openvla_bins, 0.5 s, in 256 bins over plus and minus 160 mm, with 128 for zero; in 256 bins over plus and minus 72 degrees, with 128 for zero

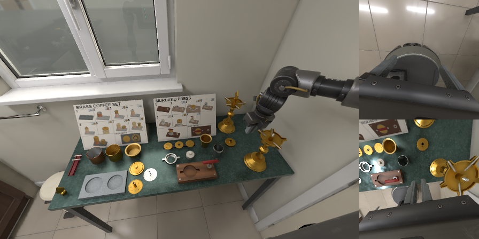R 337 53 703, -3 62 79, 98 -14 15, 12. L -297 923 626, 0 64 77, 0 -77 64, 110. Base. Camera 1622, 0 -72 -69

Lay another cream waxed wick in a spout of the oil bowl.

127 128 128 128 128 128 28 128 128 127 128 128 128 255 153 131 149
